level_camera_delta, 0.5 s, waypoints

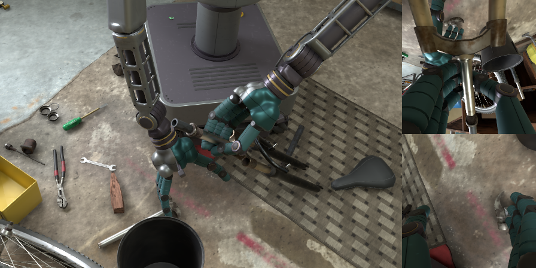R 68 1307 842, 44 87 -23, -87 34 -36, 202, tips 0 -120 232, 37 118 234, 0 117 234, -37 118 234. L 115 1001 801, -61 74 -30, 34 -10 -93, 0, tips 0 10 231, 37 -6 234, 0 -12 235, -37 -1 232. Camera 1402, 5 76 65, 100 -7 0

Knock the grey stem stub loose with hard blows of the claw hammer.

R509501511500500500500t500500500i500500500m500500500r500498501 L502496501500500499501t500485493i500509496m500512495r500505498
